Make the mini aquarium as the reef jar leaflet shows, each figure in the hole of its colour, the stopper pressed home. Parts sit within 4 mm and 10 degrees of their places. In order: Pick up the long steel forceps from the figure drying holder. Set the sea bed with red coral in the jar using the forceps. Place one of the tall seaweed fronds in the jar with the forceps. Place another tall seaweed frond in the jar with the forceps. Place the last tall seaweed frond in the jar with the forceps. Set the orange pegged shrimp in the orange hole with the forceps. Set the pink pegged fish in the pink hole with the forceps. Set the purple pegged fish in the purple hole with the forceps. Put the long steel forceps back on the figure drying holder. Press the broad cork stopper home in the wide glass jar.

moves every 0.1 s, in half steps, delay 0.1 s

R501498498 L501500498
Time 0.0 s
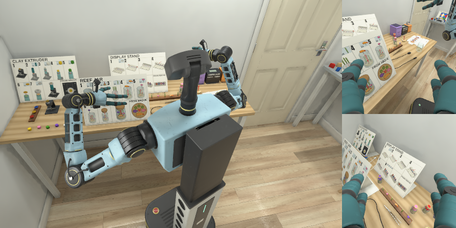C542 R528625524425535557555483582112t519434631i519566631m481566631r481434631e602674484 L433646453561538570578490438112t519566631i519434631m481434631r481566631e410679362

E490498
E466494
E433489
E399483
E375479
E367478
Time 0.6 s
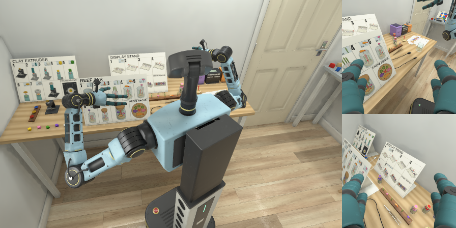C542 R528625524426535557555483582112t519434631i519566631m481566631r481434631e602674484 L432646453561538570578490438112t519566631i519434631m481434631r481566631e410679362

E376479
R502500498 L502498498 E402484
E438490
hold
hold
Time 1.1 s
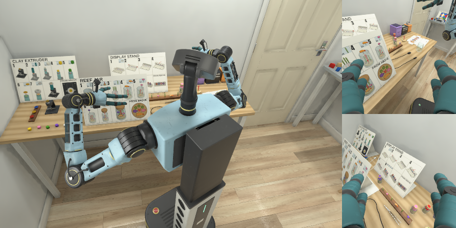C542 R528625524425535557555483582112t519434631i519566631m481566631r481434631e602674484 L433646453561538570578490438112t519566631i519434631m481434631r481566631e410679362

hold
hold
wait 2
B500501500
B502506502
B506517506
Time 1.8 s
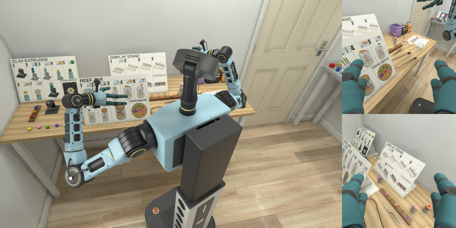C542 R528625524425535557555483582112t519434631i519566631m481566631r481434631e602674484 L433646453561538570578490438112t519566631i519434631m481434631r481566631e410679362

B511530511
B516542515
B519552519
B521559521
B522563522
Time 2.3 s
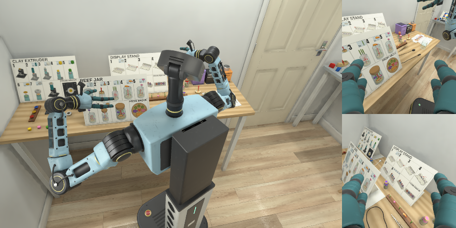C542 R506625521423535554551483584112t519434631i519566631m481566631r481434631e581674483 L413646446558538572580490441112t519566631i519434631m481434631r481566631e395679353

B523563522
B522561522
B520556520
B517549517
B514539514
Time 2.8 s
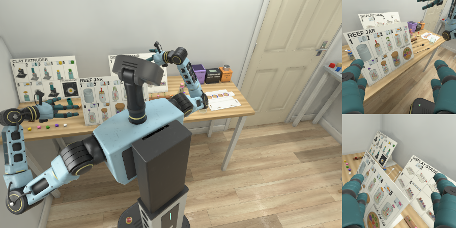C542 R463625511419535548544483588112t519434631i519566631m481566631r481434631e542674479 L377646429552538576584490447112t519566631i519434631m481434631r481566631e366679335

B510527510
B505513505
hold
hold
hold
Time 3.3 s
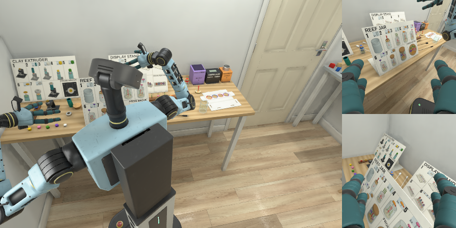C542 R447625506418535545542483589112t519434631i519566631m481566631r481434631e526675476 L363646421550538578586490450112t519566631i519434631m481434631r481566631e355679328

hold
hold
hold
hold
hold
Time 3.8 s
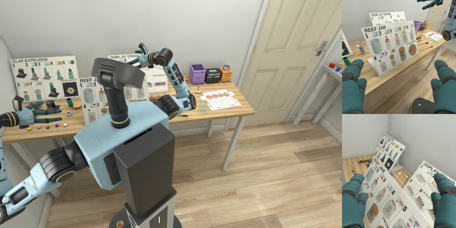C542 R448625506418535545542483589112t519434631i519566631m481566631r481434631e527674477 L363646422550538578586490450112t519566631i519434631m481434631r481566631e355679328

R516512499498496494500t500508500i500492500m500492500r500508500
R530526500494494487500t500512500i500488500m500488500r500512500
R551548501488488479500t500511500
R569566503485484469500t500511499i500489499m500489499r500511499
R582580505483482464500t500511500i500489500m500489500r500511500e530514470
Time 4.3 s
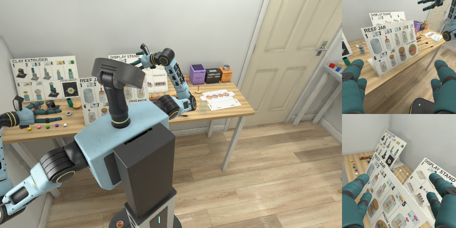C542 R450627506418538543540483590098t519443631i519558632m481558632r481442632e527676475 L364646422550538578586490450112t519566631i519434631m481434631r481566631e355679328

R587586508482480460500t500511500i500489500m500489500r500511500e555498462
R587588514483480457500t500512500i500488500m500488500r500512500e569482461
R583590520483480457500t500512500i500489500m500489500r500511500e573472462
R579592532484480455500t500512500i500489500m500489500r500511500e555474475
R571594541484482455500t500512500i500488500m500488500r500512500
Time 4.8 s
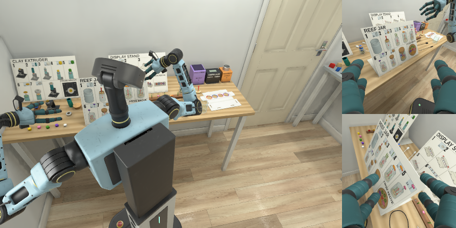C542 R467645508427562527523486596063t519461631i519541631m481541631r481459631e536677468 L364646422550538578586490450112t519566631i519434631m481434631r481566631e355679328

R563596554486482454500t500512500i500488500m500488500r500512500
R558598564489484455500t500512500i500488500m500488500r500512500
R553600573491484455500t500512500i500488500m500488500r500512500
R550600578491484455500t500506500i500487500m500487500r500513500
R547600579492484454500t500506500i500494500m500494500r500506500
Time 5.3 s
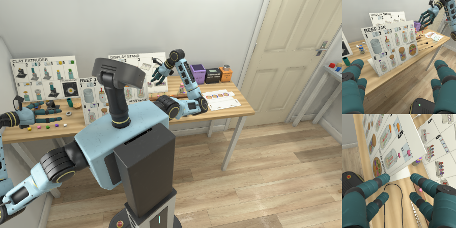C542 R478662517443581514509490599033t519478631i519526631m481526631r481474631e541671467 L364646422550538578586490450112t519566631i519434631m481434631r481566631e355679328

R546600577494482453500t500503500i500494500m500494500r500506500
R547600568497482455500t500508497i500490496m500490496r500510496
R548600559497480455500t500501499i500498499m500498499r500502499
R550598546499480456500t500499500i500499500m500499500r500501500
R552598535499478456500
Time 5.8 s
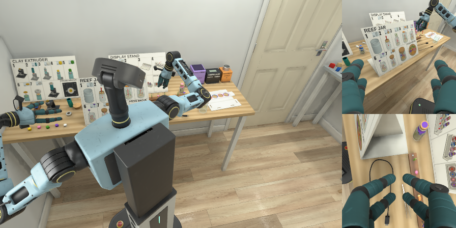C542 R488683532470595502493495600008t519488630i519513630m481513630r481487630e544659472 L364646422550538578586490450112t519566631i519434631m481434631r481566631e355679328

R552604526503478459500
R549610519501478461500
R538608512503482471500
R525598506502488480500
R513582500
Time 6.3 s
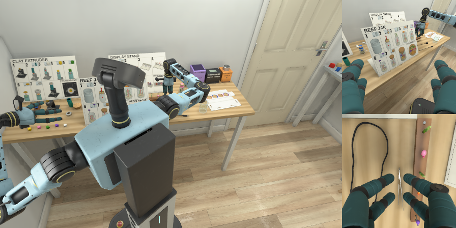C542 R498703538495600499478500598014t519485631i519515631m481515631r481485631e543653475 L364646422550538578586490450112t519566631i519434631m481434631r481566631e355679328

R506562498
R501540497
hold
hold
hold
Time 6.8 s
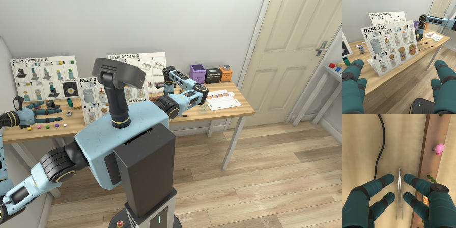C542 R499715538500600499476501597014t519485631i519515631m481515631r481485631e541657475 L364646422550538578586490450112t519566631i519434631m481434631r481566631e355679328

hold
hold
hold
hold
R501496496
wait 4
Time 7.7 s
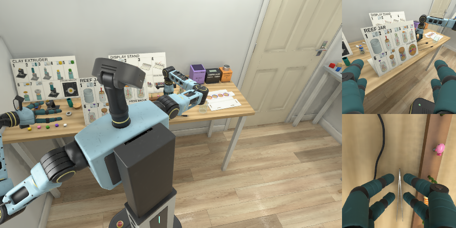C542 R499715538500600500476500597014t519485631i519515631m481515631r481485631e542657475 L364646422550538578586490450112t519566631i519434631m481434631r481566631e355679328

R501500497
R501506497
R501510497
R501514497
R504514499502500499500
R504514499
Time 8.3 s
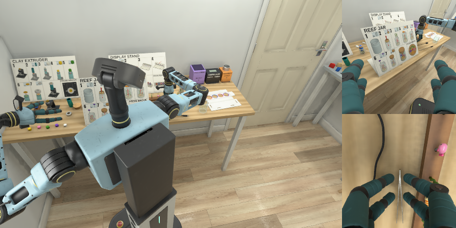C542 R499717538500600499476501597014t519485631i519515631m481515631r481485631e541658474 L364646422550538578586490450112t519566631i519434631m481434631r481566631e355679328

R504514499
R502514499
R502516499
R502516499500502500500
R501516497
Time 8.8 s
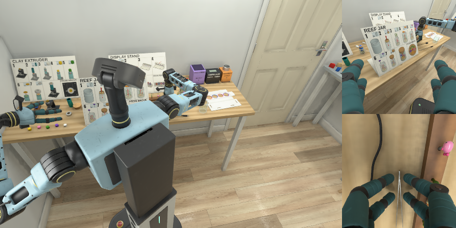C542 R500720539500600500476500597014t519485631i519515631m481515631r481485631e541659474 L364646422550538578586490450112t519566631i519434631m481434631r481566631e355679328

R501514497
R501514497
R501514497
R501498497
hold
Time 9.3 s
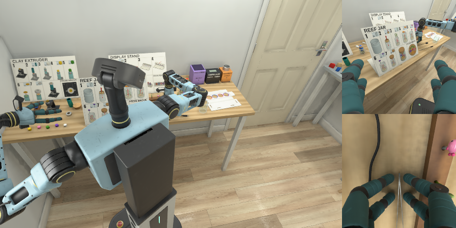C542 R500722538500600500477500597014t519485631i519515631m481515631r481485631e541660474 L364646422550538578586490450112t519566631i519434631m481434631r481566631e355679328

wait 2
Rm500501500r500499500
Ri500501500
Rt500501500i500499500m500499500r500501500
Rt500504500i500495500m500495500r500505500
R499500498
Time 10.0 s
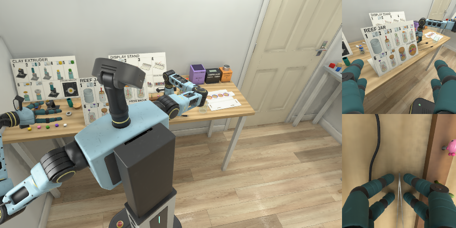C542 R500722538500600500476500597013t519485631i519515631m481515631r481485631e541660474 L364646422550538578586490450112t519566631i519434631m481434631r481566631e355679328

Rt500504500i500495500m500495500r500505500
Rt500504500i500495500m500495500r500505500
Rt500504500i500495500m500495500r500505500
Rt500504500i500495500m500499500r500501500
Rt500505500i500496500
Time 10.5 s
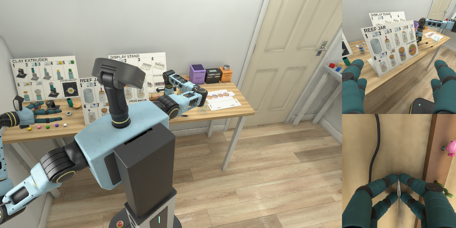C542 R500722538500600500477500597000t519491631i519508631m481509632r481491632e541660474 L364646422550538578586490450112t519566631i519434631m481434631r481566631e355679328

Rt500501499i500497498m500496498r500504498
Ri500498498
hold
hold
hold
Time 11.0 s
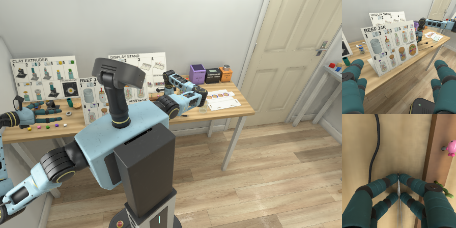C542 R500722539500600500476500597000t519491631i519507631m481509631r481491631e541660474 L364646422550538578586490450112t519566631i519434631m481434631r481566631e355679328

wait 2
R501496497
R501488497
R501478497
R501466497
R501468497
hold
R501488497
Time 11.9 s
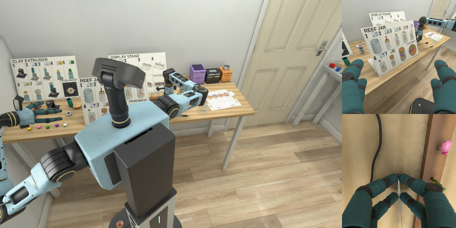C542 R500718539500600500476500597000t519491631i519507631m481509631r481491631e541658474 L364646422550538578586490450112t519566631i519434631m481434631r481566631e355679328

hold
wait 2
Rt500499500i500501500m500497499r500503499
Rm500498500r500502500
hold
Rt500499500i500501500
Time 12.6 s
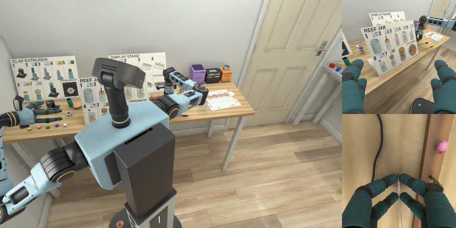C542 R500717539500600500476500597001t519491631i519508631m481509631r481491631e542658474 L364646422550538578586490450112t519566631i519434631m481434631r481566631e355679328

hold
hold
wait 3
Rt500504500i500496500m500498499r500502499
hold
hold
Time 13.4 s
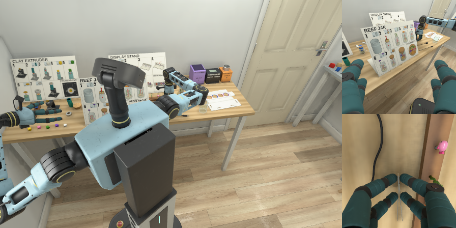C542 R500717539500600500476500597002t519490631i519509631m481509632r481491632e542658474 L364646422550538578586490450112t519566631i519434631m481434631r481566631e355679328

Rt500500499i500499499m500496498r500504498
hold
Ri500498499m500496499r500504499
Rm500497499r500503499
Rt500501500
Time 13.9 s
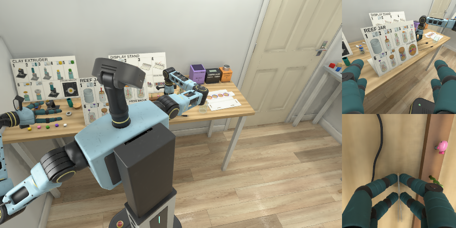C542 R500717539500600500476500597000t519491630i519508631m481509631r481491631e542658474 L364646422550538578586490450112t519566631i519434631m481434631r481566631e355679328

Ri500499499
hold
Rm500501500r500499500
Ri500499500
hold
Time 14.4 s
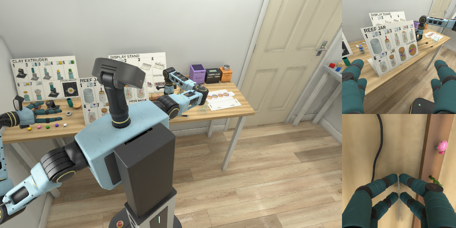C542 R500717539500600500476500597000t519491631i519508630m481509631r481491631e542658474 L364646422550538578586490450112t519566631i519434631m481434631r481566631e355679328

Rm500501500r500499500
hold
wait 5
R501500497498500511500
R504500499496500518500
R504500499496500518500
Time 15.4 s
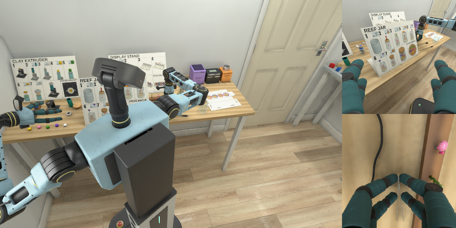C542 R500717539499600500476500597000t519491631i519508631m481511632r481489632e542658474 L364646422550538578586490450112t519566631i519434631m481434631r481566631e355679328

hold
hold
hold
hold
Rt500499500i500501500m500493499r500506499
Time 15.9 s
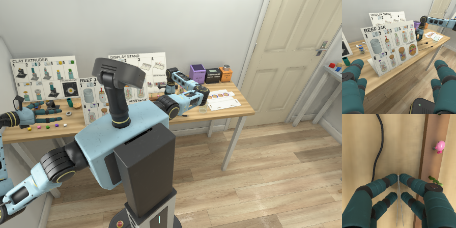C542 R500717539491600498476500597000t519491631i519508631m481511632r481489632e543658473 L364646422550538578586490450112t519566631i519434631m481434631r481566631e355679328

hold
Rr500506499
Rt500503499i500495498m500495497r500505497
Ri500494498
R501494496
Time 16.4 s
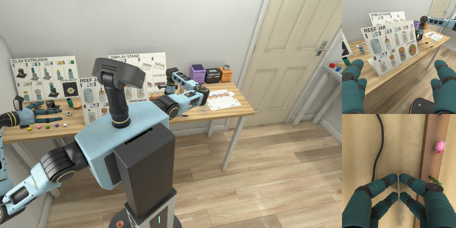C542 R500717539491600498476500597000t519491630i519507631m481508632r481492631e543658473 L364646422550538578586490450112t519566631i519434631m481434631r481566631e355679328

R501488496i500496499
R501480496
R501472497
R501466497
R501472497
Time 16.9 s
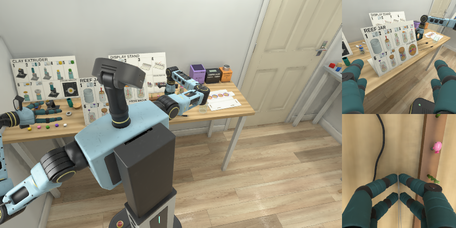C542 R500715539491600498477500597000t519491630i519507631m481508631r481492631e543657473 L364646422550538578586490450112t519566631i519434631m481434631r481566631e355679328

hold
hold
hold
hold
hold
R499484498501502502500i500497498m500498499r500503499
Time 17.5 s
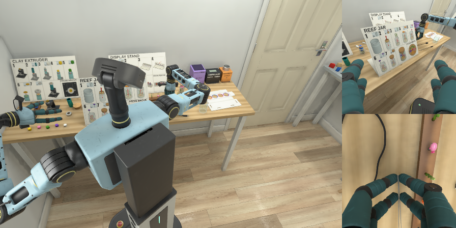C542 R500712539491600498476500597000t519491630i519507631m481508631r481492631e544655474 L364646422550538578586490450112t519566631i519434631m481434631r481566631e355679328

R500470500499506504500t500501500i500498499r500502500
R501454502498512507500m500499500
R501442504498520511500r500502500
R503434508498530518500i500499499r500502499
R504428511497536522500
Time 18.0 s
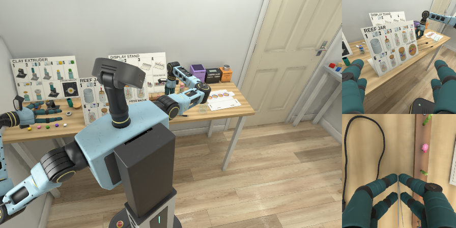C542 R500706539487599498483500599000t519491631i519507631m481509631r481491631e544654474 L364646422550538578586490450112t519566631i519434631m481434631r481566631e355679328

R505430513498542526500t500501500i500499500
R505432513499544528500
R510436516502546529500
R515440518504546528500m500498499
R524444521505546528500
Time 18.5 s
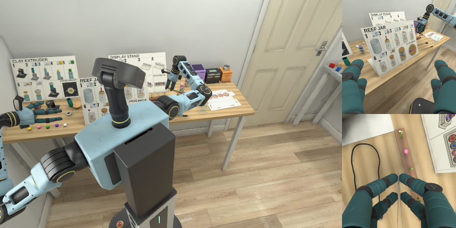C542 R500693543470595503510500599000t519491631i519508631m481509631r481491631e545656472 L364646422550538578586490450112t519566631i519434631m481434631r481566631e355679328

R533448527506546530500
R543452532509544531500
R552456535511544530500
R564460539514544529500
R575462544516544528500
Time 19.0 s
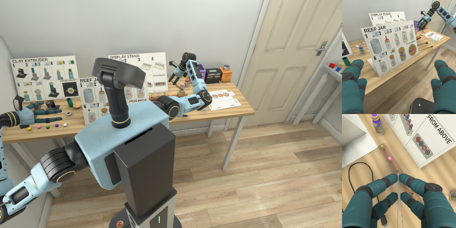C542 R507683549455587519539500592000t519491631i519507631m481509631r481491631e545663469 L364646422550538578586490450112t519566631i519434631m481434631r481566631e355679328

R587466548516542528500
R594468552519542529500
R600472556523540528500e502508493
R604476555524542526500
R601478554526542525500
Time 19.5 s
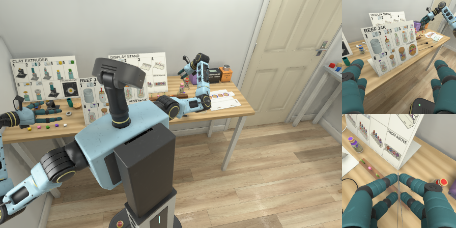C542 R523677559447574541562501579000t519491631i519507631m481509631r481491631e544667467 L364646422550538578586490450112t519566631i519434631m481434631r481566631e355679328

R597478549525542523500
R589478543527542522500
R581480537528542520500
R573482532530542519500
R564482526531544517500
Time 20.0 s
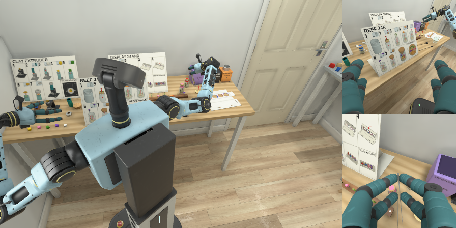C542 R541673569451557566580501559000t519491631i519507631m481509631r481491631e544669466 L364646422550538578586490450112t519566631i519434631m481434631r481566631e355679328

R555482519533544516500
R546482511532544514500
R538484506534544512500
R530486502534542512500
R527490497535542509500
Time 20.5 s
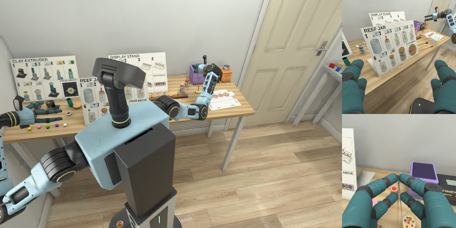C542 R551670573468538587594500535000t519491631i519507631m481509631r481491631e541678462 L364646422550538578586490450112t519566631i519434631m481434631r481566631e355679328

R522494497535542509500
R521506495534544507500
R520520495534542505500
R513540495526532502500e455548469
R508552497e467536473
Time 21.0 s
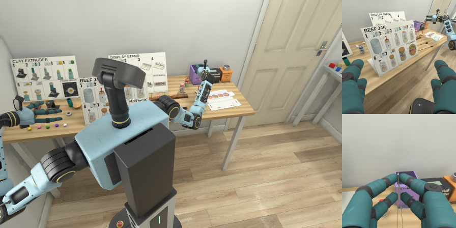C542 R556670573492516598600501508000t519491631i519507631m481509631r481491631e532690456 L364646422550538578586490450112t519566631i519434631m481434631r481566631e355679328

R503546497508510499500
hold
hold
R501502497
hold
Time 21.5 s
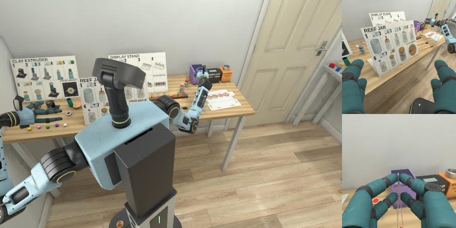C542 R557677573498511599600500502000t519491631i519507631m481509631r481491631e528695452 L364646422550538578586490450112t519566631i519434631m481434631r481566631e355679328

hold
Rm500500499r500499500
Rm500500499
Ri500499500m500499500
Rt500500499r500501500
Rr500501500
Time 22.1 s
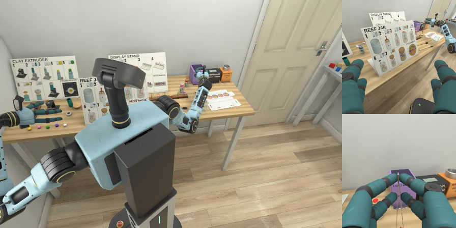C542 R557677573498511599600500502000t519491631i519508631m481510631r481489631e528695452 L364646422550538578586490450112t519566631i519434631m481434631r481566631e355679328

Ri500499499
hold
hold
hold
Rt500499501i500498500m500497499r500503499
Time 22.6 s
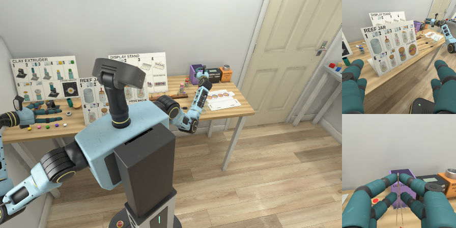C542 R557677573498511599600500502001t519491630i519507631m481510632r481489632e528695452 L364646422550538578586490450112t519566631i519434631m481434631r481566631e355679328

hold
hold
hold
Rt500501499
hold
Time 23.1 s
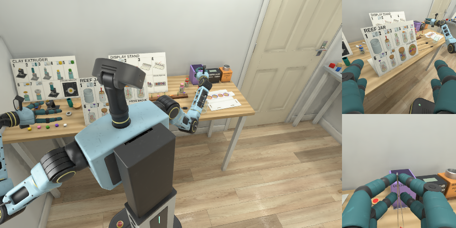C542 R557677573498511599600500502001t519489631i519506631m481509631r481490631e528695452 L364646422550538578586490450112t519566631i519434631m481434631r481566631e355679328

hold
Ri500499499
hold
hold
R506504500501500504500
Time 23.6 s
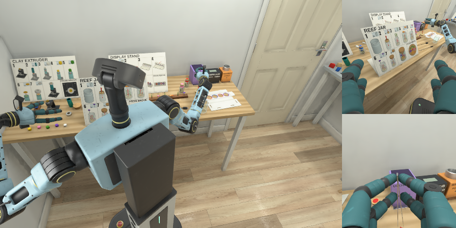C542 R557677573498511599600500502000t519490631i519506631m481509631r481490631e528695452 L364646422550538578586490450112t519566631i519434631m481434631r481566631e355679328

R511512500500500506500
R511526502
R509538501499500504500
R504548501
R501550497
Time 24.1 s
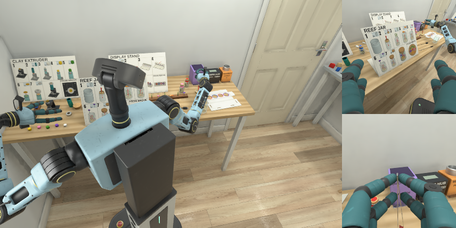C542 R558681574498511599600503502001t519490631i519506631m481509631r481490631e528695453 L364646422550538578586490450112t519566631i519434631m481434631r481566631e355679328

R501538497
hold
R501510497
hold
hold
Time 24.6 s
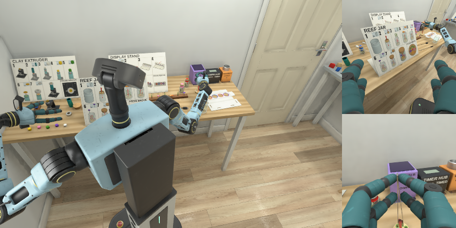C542 R558687574498511599600503502001t519490631i519506631m481509631r481490631e527696452 L364646422550538578586490450112t519566631i519434631m481434631r481566631e355679328

hold
Rt500501500i500498499m500495498r500505498
Rt500505498i500492496m500490495r500511495
Rt500509496i500486493m500483492r500517492
R499496498t500511495i500483491m500481490r500519490
R499488496
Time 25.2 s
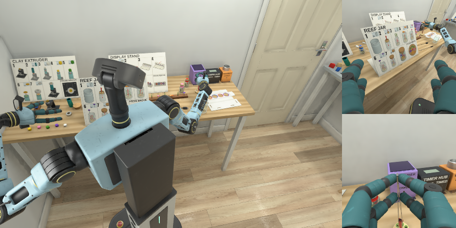C542 R558687574498512599600503502000t519491630i519505630m481507630r481492631e527696452 L364646422550538578586490450112t519566631i519434631m481434631r481566631e355679328

R499474496
R498456494
R498440494500498500500
R496422489500494500500
R495408480500488500500
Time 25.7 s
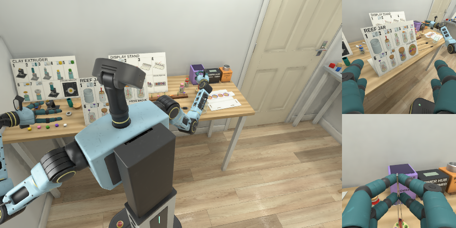C542 R558682574498512599600503502000t519491630i519504630m481507630r481492631e528695452 L364646422550538578586490450112t519566631i519434631m481434631r481566631e355679328

R496398463502482499500
R497400442502478499500
R505418411502474499500
R513440385500474500500
R522464368500474500500
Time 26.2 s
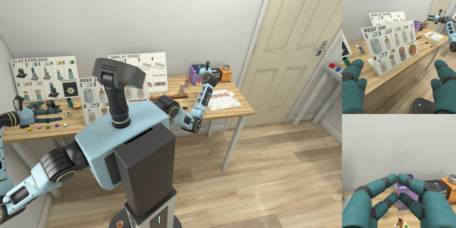C542 R557665567487511599599503512000t519491630i519504630m481507630r481492631e533693451 L364646422550538578586490450112t519566631i519434631m481434631r481566631e355679328

R527480359500476500500
R528492357502476499500
R530498356502476499500
R529502365502478499500
R527504376500478500500
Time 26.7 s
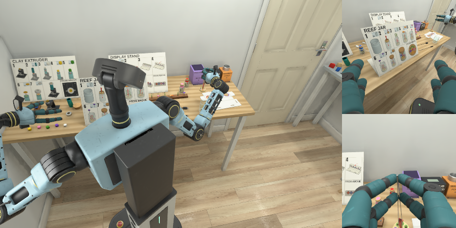C542 R562661541473511596596503527000t519491630i519504630m481507630r481492631e535696439 L364646422550538578586490450112t519566631i519434631m481434631r481566631e355679328

R523508397500482500500
R520510417500484500500
R514510442
R509510465500492500500
R506508481
